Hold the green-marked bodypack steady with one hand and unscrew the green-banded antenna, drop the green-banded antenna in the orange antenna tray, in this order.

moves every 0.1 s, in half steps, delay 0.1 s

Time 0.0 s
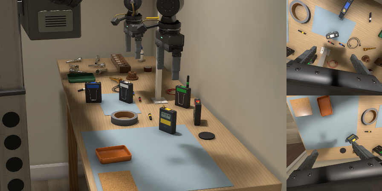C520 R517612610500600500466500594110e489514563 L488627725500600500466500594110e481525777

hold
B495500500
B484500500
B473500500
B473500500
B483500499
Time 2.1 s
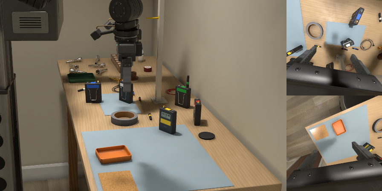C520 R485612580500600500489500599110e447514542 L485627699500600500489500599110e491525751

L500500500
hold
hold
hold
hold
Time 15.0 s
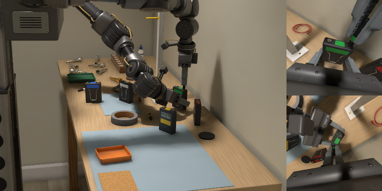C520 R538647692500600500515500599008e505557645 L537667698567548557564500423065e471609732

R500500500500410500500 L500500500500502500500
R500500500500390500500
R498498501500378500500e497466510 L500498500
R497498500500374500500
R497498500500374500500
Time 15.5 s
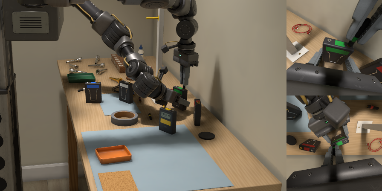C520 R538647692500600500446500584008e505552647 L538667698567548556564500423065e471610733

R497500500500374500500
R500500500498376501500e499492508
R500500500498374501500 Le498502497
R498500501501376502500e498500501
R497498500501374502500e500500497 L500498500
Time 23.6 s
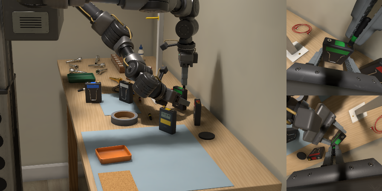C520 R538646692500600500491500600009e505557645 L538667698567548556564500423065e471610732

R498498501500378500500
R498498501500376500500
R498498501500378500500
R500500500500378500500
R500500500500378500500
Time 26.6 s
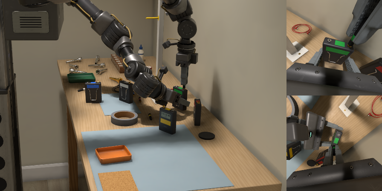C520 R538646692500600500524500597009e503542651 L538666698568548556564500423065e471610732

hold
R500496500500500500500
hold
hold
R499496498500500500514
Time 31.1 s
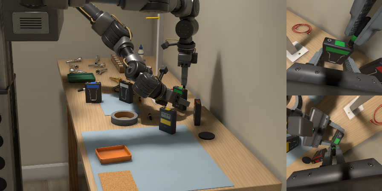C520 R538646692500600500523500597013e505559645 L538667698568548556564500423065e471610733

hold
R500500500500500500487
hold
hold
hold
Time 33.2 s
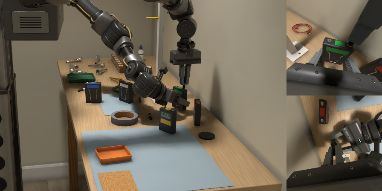C520 R538646692501600499413500450008e504547648 L537667698568548556564500423065e471611733

R499498498501378502500
R497500500500378500500e496496505
R497500500500378500500e498500501
R498500501498378501500e500508500 Le502502499
R500500500498378501500e501504502
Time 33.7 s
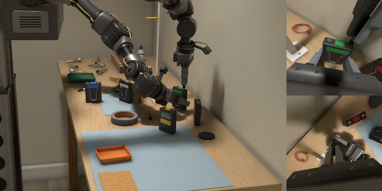C520 R538646692501600500485500401008e504546648 L537666698568548556564500423065e471609732

R499502498500376503500e500502503
R500498500501376502500e500496500
R497500500500378500500e502500499
R497500500500378500500e500502500
R497500500498380501500e501506502
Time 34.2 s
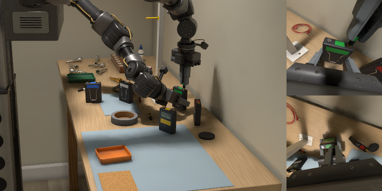C520 R538646692501600500582499443008e505546648 L537666698568548556564500423065e471609732

R499502498498378501500
R500498500500378500500e498496501
R499500498500378500500e499502498
R497500500500378500500e498502501
R499500498498378501500e499498506
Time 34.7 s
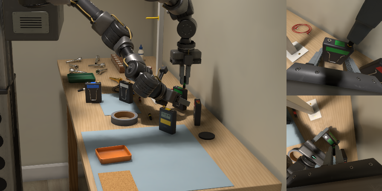C520 R538646692501600500593500538008e505547648 L537667698568548556564500423065e471610732

R500500500498376501500
R500502500498382501500
R500496500500406500500
R499494498500436500500
R497494500500468500500
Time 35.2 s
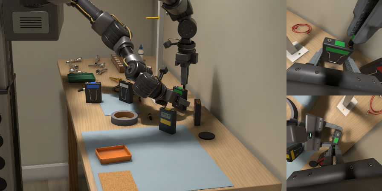C520 R538646692500600499532500595008e504543650 L538667698568548556564500423065e471610732

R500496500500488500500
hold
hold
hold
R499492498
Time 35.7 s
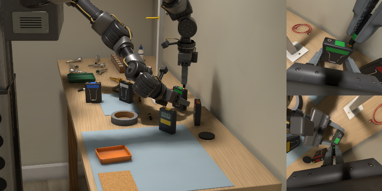C520 R538646692500600499518500598008e503542651 L538667698568548556564500423065e471610732

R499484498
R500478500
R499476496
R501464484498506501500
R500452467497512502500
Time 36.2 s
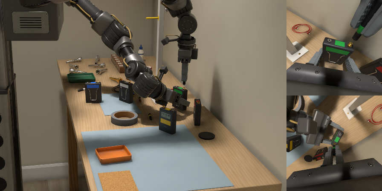C520 R538642691500600500519500598009e503539650 L538667698568548556564500423065e471610732

R496448438496524505500
R490452410493538508500
R478462381489552508500 L500498500500498500500
R466474365487562510500 L501498502
R453486358484566509500 L500498507500494500500
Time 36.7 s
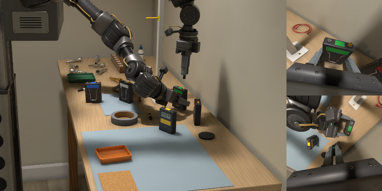C520 R536631672495600495545507589008e505530636 L538667698567548556564500423065e471610732

R443496358482570509500 L501498512500492500500
R435504361479570508500e497510382 L502498516500492500500
R429510363478570507500 L504496519500492500500
R422518366476570505500 L505496524500492500500
R417524370474568502500 L508496527502490499500
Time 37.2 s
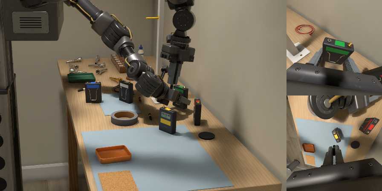C520 R521631639484598486585521549008e505529608 L538666701564548560569500427065e471610732

R412530376473568500500 L508498531502490499500
R410534380471568502500 L510498533500490500500
R406540385470568500500 L508500531500492500500
R404546389469566498500 L506504528500492500500
R400554397469564496500e473546435 L506508521
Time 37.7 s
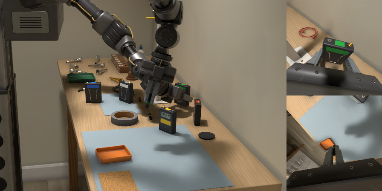C520 R500639611473593477596525491008e499535585 L541666709559548565574500433065e471610734

R402558406468564494500e475548444 L504512515500494500500
R410562420465562494500e483554458 L502512509
R419564433465560494500e488560474 L501512504
R437560453468552494500 L500508500
R453554468474544492500 L500506500
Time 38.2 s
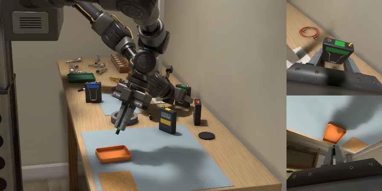C520 R478655590462587468576509436008e494550572 L541669711557548567576500435065e471610733

R470540483481530494500
R483526490486518495500
R492512499493508498500 L498500501
hold
hold
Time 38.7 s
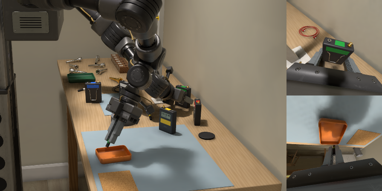C520 R473661587460585465566500425008e494556573 L541669711557548567576500435065e470610733

hold
R500508500 L500500500500500500535
R500518503
R500530503
R500536503
R500536500
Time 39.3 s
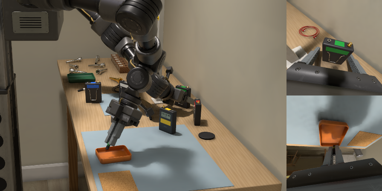C520 R473664588460585465566500425008e494559574 L541670711557548567576500435096e470610733

R500528500500500500524
R500516500e495520496
Re494510492
hold
hold
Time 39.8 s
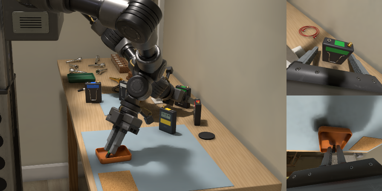C520 R473670588460585465566500425023e494564575 L541670711557548567576500435100e470610733

hold
hold
hold
R501484502 L491492492
R501464502 L482482479
R504434505 L470468463
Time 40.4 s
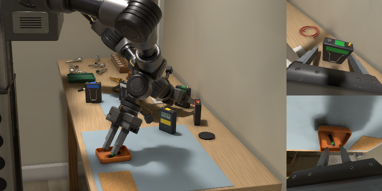C520 R473668588460585465566500425032e494564574 L541669710557548567576500435100e470610733

R506414508 L460458453
R512402513 L455448446
R516402515e500424497 L457444450
R515422514e505426506 L468450461
R511444512e508436517 L479462476
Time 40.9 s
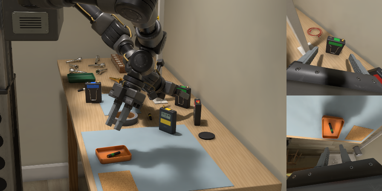C520 R476648590461585465566500425032e493550571 L531658699557548567576500435100e471609732

R506470508 L489480488
hold
hold
L500500500
hold
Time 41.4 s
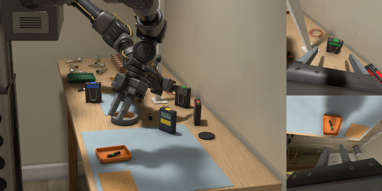C520 R477642591460585465566500425032e494541574 L529654697557548567576500435100e472608731

hold
hold
hold
hold
hold
hold
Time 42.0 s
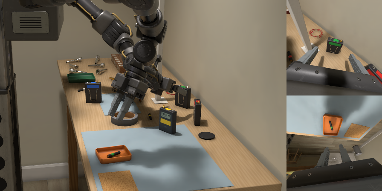C520 R477642591460585465566500425032e494541574 L529654697557548567576500435100e472608731

hold
hold
hold
hold
hold
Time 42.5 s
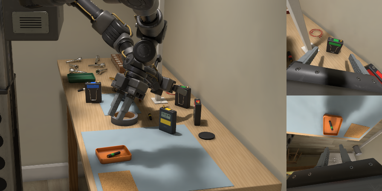C520 R477642591460585465566500425032e494541574 L529654697557548567576500435100e472608731

done
